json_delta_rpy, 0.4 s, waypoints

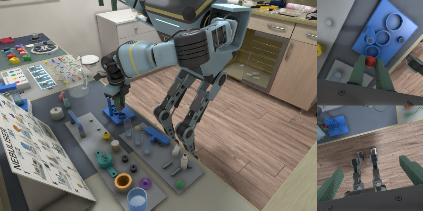R 396 -136 434, 0 0 -100, 0 -100 0, 110. L 515 101 79, -1 1 -100, -93 -36 0, 21. Base. Camera 835 755 613, -51 -62 -60, -78 63 0

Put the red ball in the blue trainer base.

{"right": {"position": {"x": -0.3, "y": -0.2, "z": 0.2}}, "left": {"position": {"x": -1.0, "y": -1.3, "z": -11.3}, "rotation": {"roll": -0.1, "pitch": -0.1, "yaw": -0.1}, "grip": 0.17}, "base": {"forward": -0.2, "left": -0.2, "turn_left": 0.0}}
